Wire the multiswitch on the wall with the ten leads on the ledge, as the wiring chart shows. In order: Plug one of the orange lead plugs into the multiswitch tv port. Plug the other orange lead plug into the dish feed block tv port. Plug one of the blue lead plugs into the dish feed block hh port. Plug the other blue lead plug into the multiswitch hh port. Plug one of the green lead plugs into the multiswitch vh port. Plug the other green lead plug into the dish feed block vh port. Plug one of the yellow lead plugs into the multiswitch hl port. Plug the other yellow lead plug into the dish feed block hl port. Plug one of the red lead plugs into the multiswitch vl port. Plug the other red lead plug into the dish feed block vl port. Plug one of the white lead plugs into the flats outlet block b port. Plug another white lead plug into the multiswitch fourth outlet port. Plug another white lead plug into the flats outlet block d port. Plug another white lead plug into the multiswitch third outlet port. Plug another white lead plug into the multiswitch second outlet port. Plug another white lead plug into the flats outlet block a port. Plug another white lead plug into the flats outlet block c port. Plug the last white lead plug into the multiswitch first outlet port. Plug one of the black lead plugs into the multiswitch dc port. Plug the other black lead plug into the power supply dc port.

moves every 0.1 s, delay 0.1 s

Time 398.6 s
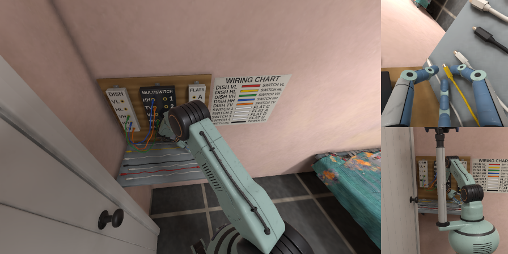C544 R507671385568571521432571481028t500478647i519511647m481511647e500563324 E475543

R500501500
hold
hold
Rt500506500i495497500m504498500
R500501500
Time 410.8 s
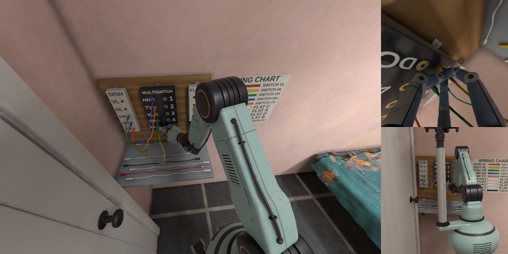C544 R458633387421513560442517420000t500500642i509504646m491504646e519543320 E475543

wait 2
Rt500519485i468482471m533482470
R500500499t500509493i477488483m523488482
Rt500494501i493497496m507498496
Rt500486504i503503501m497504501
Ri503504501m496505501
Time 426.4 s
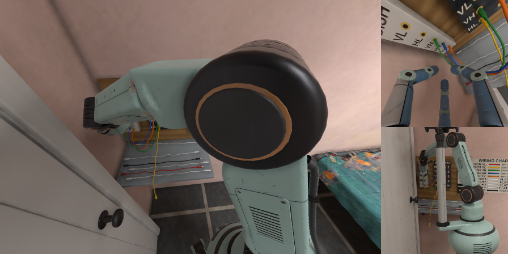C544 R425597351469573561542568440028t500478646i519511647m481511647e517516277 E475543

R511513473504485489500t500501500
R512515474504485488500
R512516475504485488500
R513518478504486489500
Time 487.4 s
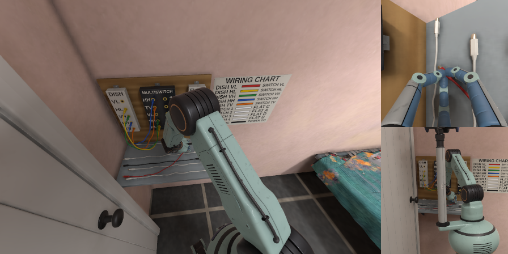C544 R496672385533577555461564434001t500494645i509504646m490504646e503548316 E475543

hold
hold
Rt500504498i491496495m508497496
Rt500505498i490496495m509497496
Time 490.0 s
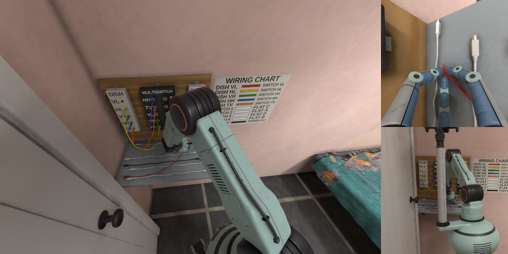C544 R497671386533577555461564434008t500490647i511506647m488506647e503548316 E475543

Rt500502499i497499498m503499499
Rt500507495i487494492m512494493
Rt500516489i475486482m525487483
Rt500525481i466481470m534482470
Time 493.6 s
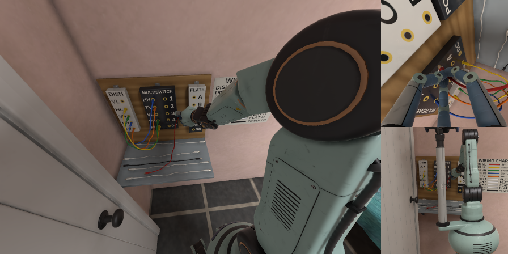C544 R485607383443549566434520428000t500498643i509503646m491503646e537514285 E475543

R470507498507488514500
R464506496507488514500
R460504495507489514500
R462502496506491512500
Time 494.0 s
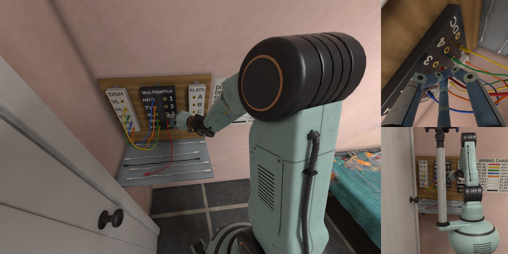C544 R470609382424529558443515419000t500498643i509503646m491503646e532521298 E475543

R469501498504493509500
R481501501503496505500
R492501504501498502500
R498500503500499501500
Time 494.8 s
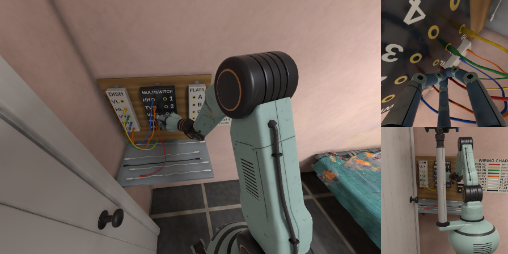C544 R459609383417517553449514415000t500498643i509503646m491503646e528526304 E475543

hold
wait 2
R499501503500501500500
R498501506500502501500
R498501507500502501500
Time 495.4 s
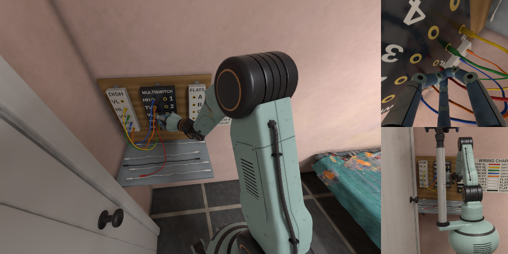C544 R458609383417517553448514416000t500498643i509503646m491503646e527526305 E475543

R499500506
R500499505
R500499505m534482468
hold
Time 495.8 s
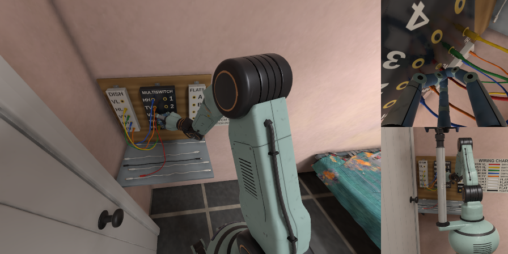C544 R458609386418516554447514416000t500498643i509503646m491503646e527527306 E475543

hold
hold
hold
hold
R499500505501502500500
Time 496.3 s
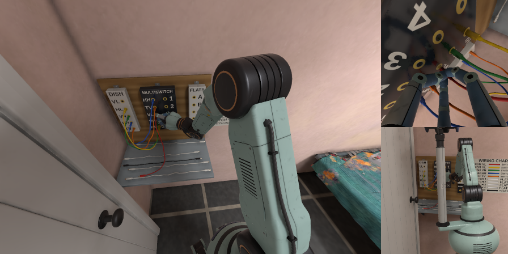C544 R458609386418516554447514416000t500499643i509503646m491503646e527527306 E475543

R498500509501503500500
R498500511501504500500
R499500512500504500500
R499501511500503500500t500520484
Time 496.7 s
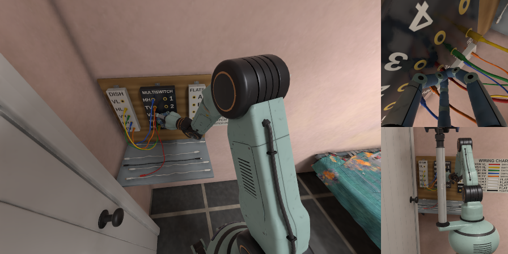C544 R458609388420516557445515418000t500500642i508505646m491504646e526527307 E475543

hold
hold
hold
R500500502
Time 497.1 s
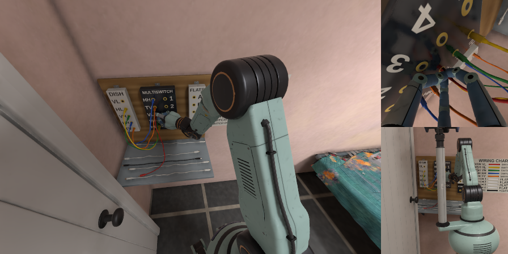C544 R458609389420516558444515419000t500500642i508505646m491505646e526527307 E475543

R500500497
R500501496
hold
R501500498
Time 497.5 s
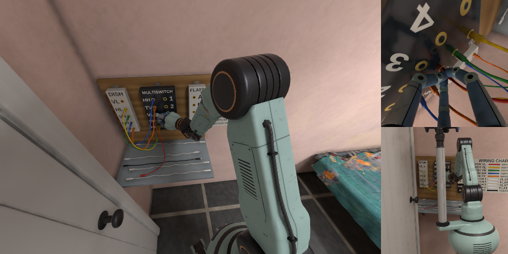C544 R458609387421515559443514419000t500499642i509504646m491503646e526527305 E475543

hold
R500500500
hold
R500500499
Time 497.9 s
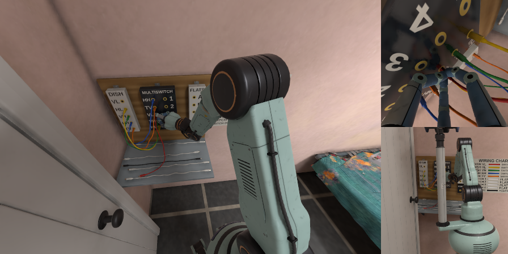C544 R458609387421516559443515419000t500499642i509504646m491503646e526527305 E475543

hold
R500500500
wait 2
Ri466482468m534483468
Rt500520483m533483468
Rt500516486i470485473m530485473
Rt500504495i483493488m517493488
Rt500490502i500502499m501502499
Rt500486504i505506502m495506502
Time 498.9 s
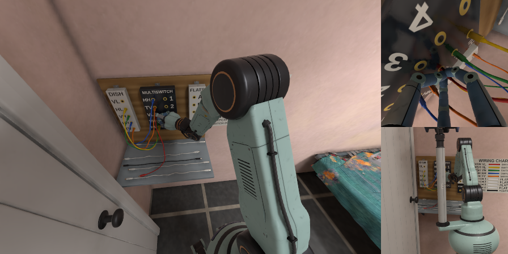C544 R458609387421516559443515419000t500496642i509503645m490503645e526527305 E475543

Ri505507502
Ri504506502m496506502
Rt500499501i502502501m499503501
Rm501500500
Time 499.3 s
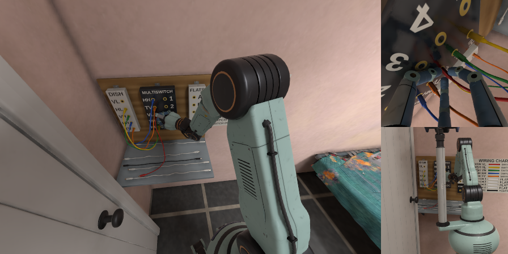C544 R458609387421516559443515419016t500485645i514509647m486509647e526527305 E475543

Rt500501501i499499500
Ri499498500m502498500
Rt500499501i500499499m500499499
R500500498t500498501
R502500495m500499499
R504499494t500497500i502501500m498501499
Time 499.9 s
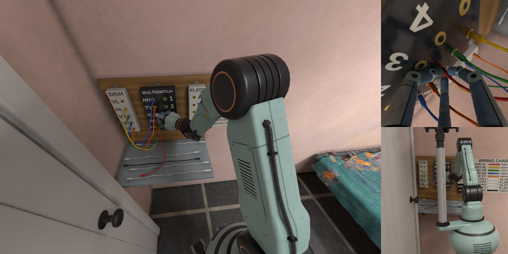C544 R458609387421516559443515419014t500485647i513508646m487507646e526526305 E475543

R506499495t500499500i501500500m499501500
R508499495t500495499i504502500m495503500
R508498496t500496500i504502500
R513498491502498498500t500496500
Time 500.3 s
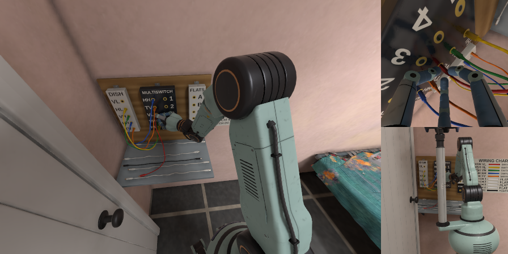C544 R461609384421516559443515419020t500482646i516509646m485509646e528525303 E475543

R521498482505495496500
R525498473508493495500
R525501466509490493500
R519504463510488491500
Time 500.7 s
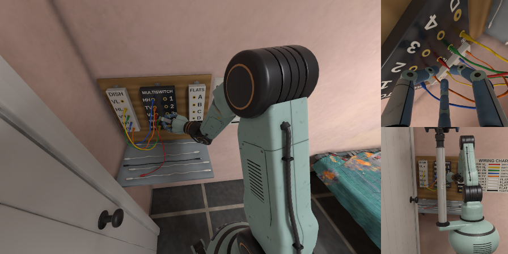C544 R470608375417516554451525417026t500479647i518510646m482510646e533521299 E475543

R512508463511488491500
R505512463511488492500
R498514464511487492500
R493517466511487491500
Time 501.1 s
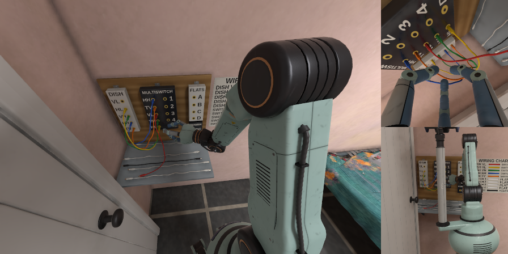C544 R474612358411520542470544416026t500479647i518510646m482510646e535520297 E475543

R490520468511487491500
R487521470510487492500
R485523472510487492500
R483524473510486492500
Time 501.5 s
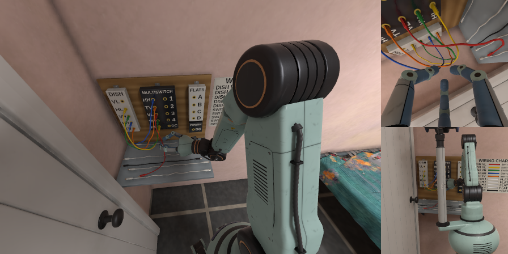C544 R469621344408526528492560421026t500479647i518510646m482510646e532522300 E475543

R482525475511486492500
R481525476511487492500
R480525476510487492500
R479525476510487492500
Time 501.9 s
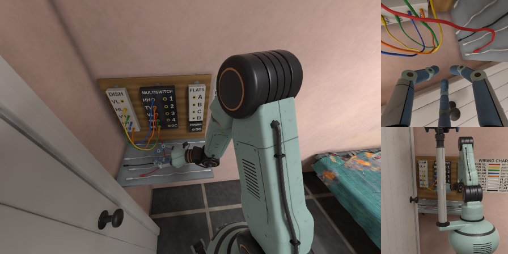C544 R461632333407534515515572432026t500479647i518510646m482510646e525527304 E475543

R479525477511487492500
R480526479511487492500
R480526481510487492500
R480527483510487493500
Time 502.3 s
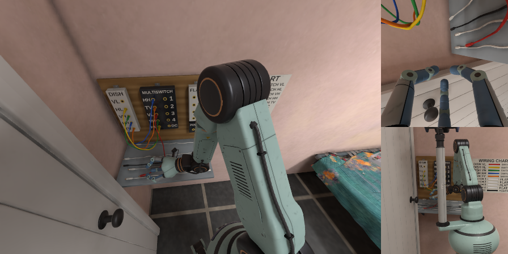C544 R452644323410543503536578450026t500479647i518510646m482510646e516531307 E475543

R479528486511487493500
R480527492510487493500
R482527497510487493500
R484525505510487493500
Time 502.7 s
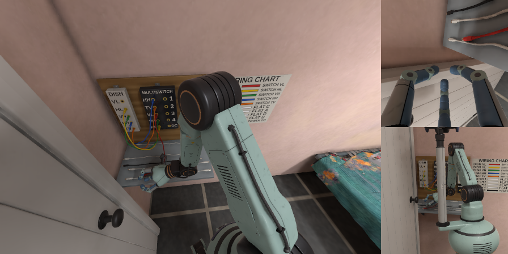C544 R443656317416553492553580471026t500479647i518510646m482510646e507538309 E475543

R486522512511487493500
R489517519511487494500
R491512526511487494500
R494507530511488494500
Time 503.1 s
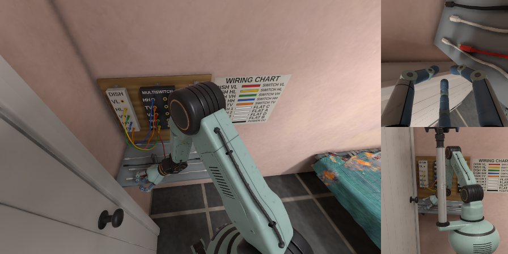C544 R437665323423562485564577496026t500479647i518510646m482510646e504544312 E475543

R496505531510490494500
R498503525508493496500
R499502516504496498500
R499501508502499499500
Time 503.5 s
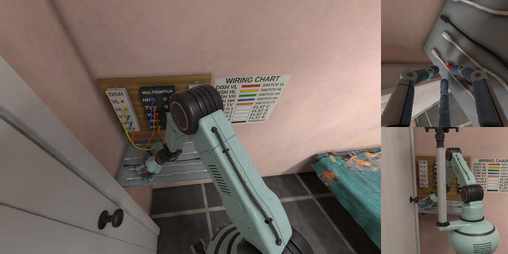C544 R436668335430570484568572515026t500479647i518510646m482510646e504546315 E475543

hold
hold
Rt500502500i499500500
R499501499500499499500t500505500i491495500m508496500
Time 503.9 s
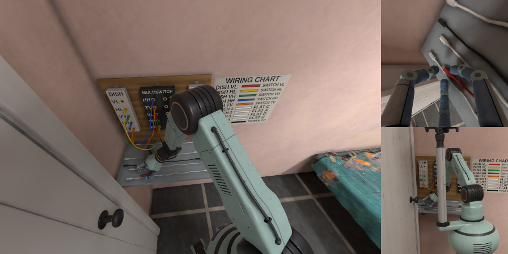C544 R435668336431570484568571516026t500479647i518510646m482510646e504546315 E475543

R497502498500498499500t500505500
R496502498500498499500t500505500i496497500m504498500
R496502498500498499500t500505500i497498500m504498500
R497502498500498499500t500503499i497498499m503498499
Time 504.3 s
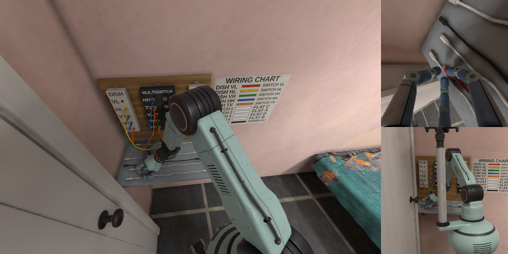C544 R434669335432571483569570518012t500485647i511506647m488507646e503547315 E475543

R498504499t500509496i487493494m512493494
R499505500t500504499i495498498m504498498
R500505500t500508497i491495495m509495495
R500505500t500498501i501501501m499501501
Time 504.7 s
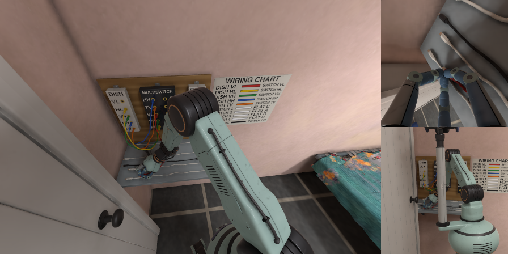C544 R433670335433572481569570519000t500490645i506503645m493503644e502548315 E475543

R500499500t500498501i504504502m497502502
Ri505506503m497504503
hold
R500501500i503503502m499501501
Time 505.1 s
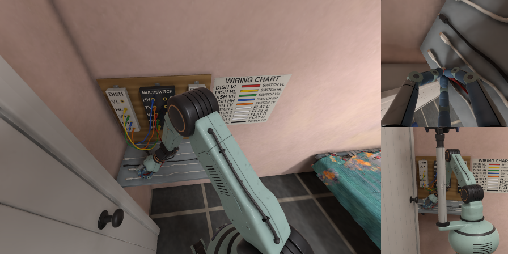C544 R433670335433572482569570519005t500489646i509504646m491505646e502548315 E475543

hold
hold
Ri499500500
Ri499499499
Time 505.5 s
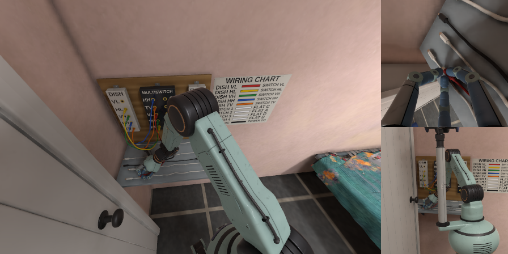C544 R433670335433572482569570519008t500489646i511507647m490506647e502548315 E475543

R499500504
R498500508
R498500509
R498500509t500498500i502501500m498501499
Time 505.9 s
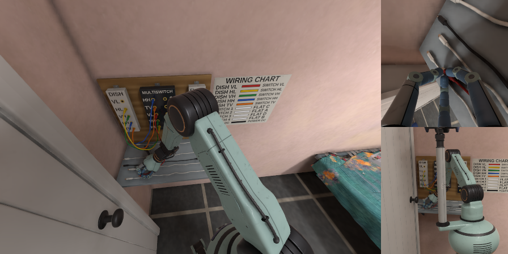C544 R433670337433572482569570519007t500488646i510506646m490506647e502549316 E475543

R498498506
R499496501501500501500m498501500
R500494500
R501494501500500501500t500495500i505503500m495503500
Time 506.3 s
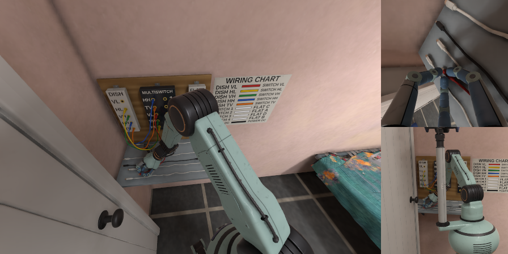C544 R432669339432571482569570519011t500487646i512507646m488506646e503548316 E475543

R503497503499500501500t500493500i506504500m494504500
R504499504499500501500
hold
R501500501
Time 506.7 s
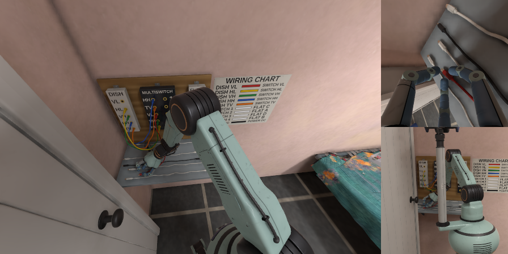C544 R433668340431570481568571518024t500480646i517510646m483510646e504548317 E475543

hold
hold
hold
hold
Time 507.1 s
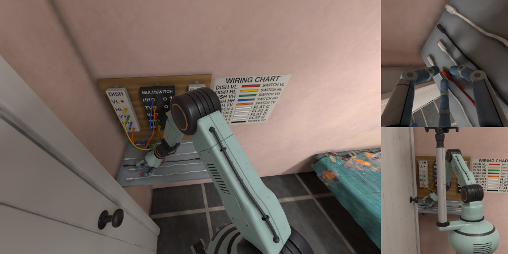C544 R434668340431570481568571519025t500480646i518511646m482510647e504548317 E475543

R500501497499499500500
R500502493499498500500
R500504493500498501500
R500506496
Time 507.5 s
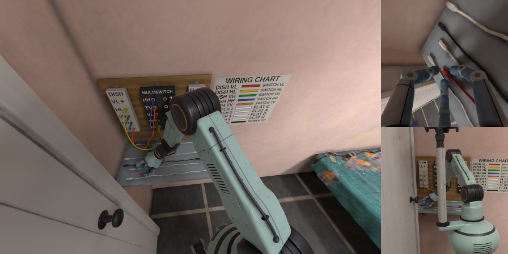C544 R434668338432570480567571519025t500480646i518511646m482510647e503549317 E475543

R500507498
R500505500
R500503500
hold
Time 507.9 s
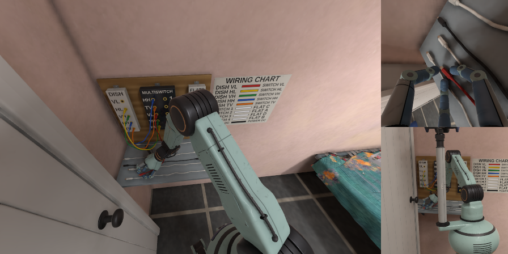C544 R434671338431570479567572520025t500480646i518511646m482510646e503550318 E475543

hold
hold
Rt500504500i496497500m504499501
R499502500
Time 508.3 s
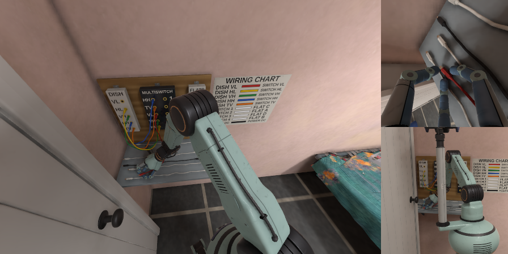C544 R434671338431570479567572520023t500480646i517510647m483509646e503550318 E475543

Rt500505500
R500502500t500505500i496497500m505498500
Rt500504500i496498500m505498500
Rt500504500i496498500m505498500
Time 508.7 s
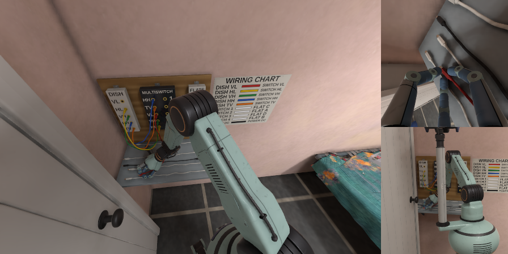C544 R434672338431570479567572520012t500487646i512507647m487506647e502551318 E475543

Rt500505500i495498500m506498500
Ri499500499m506498499
Rt500505500i500500499m502501499
Rt500505500i500501499m501501499
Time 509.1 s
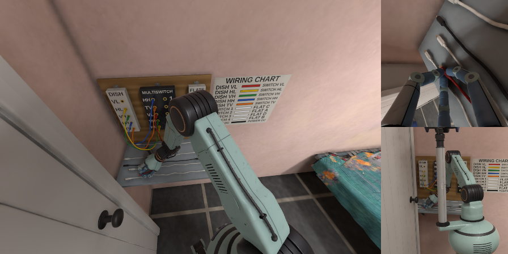C544 R434672338431570479567572520006t500492646i512506647m490504647e503551318 E475543

Rt500505500
Rt500505500
Rt500505500
R500500500t500506497i492496496m509495495
